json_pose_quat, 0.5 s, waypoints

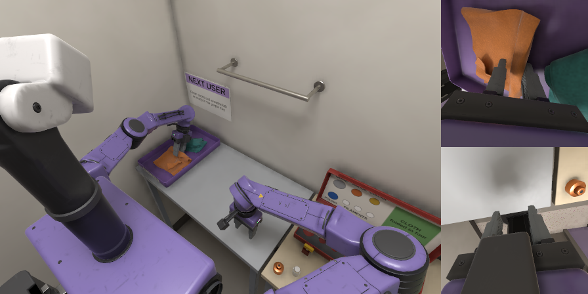R 360 -77 902, 0 0 -100, -9 -100 0, 47. L 547 442 837, -42 4 -90, 90 -8 -43, 30. Base. Camera 34 -278 1638, 56 48 -68, 60 -80 -7
{"right": {"position": [0.360, -0.077, 0.902], "rotation": [0.001, 0.999, -0.047, -0.001], "gripper": 0.047}, "left": {"position": [0.547, 0.442, 0.837], "rotation": [0.162, -0.721, -0.657, 0.146], "gripper": 0.030}, "base": [0.000, 0.000, 0.000]}

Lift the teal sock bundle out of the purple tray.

{"left": {"position": [0.556, 0.439, 0.885], "rotation": [0.098, -0.733, -0.668, 0.088], "gripper": 0.040}}
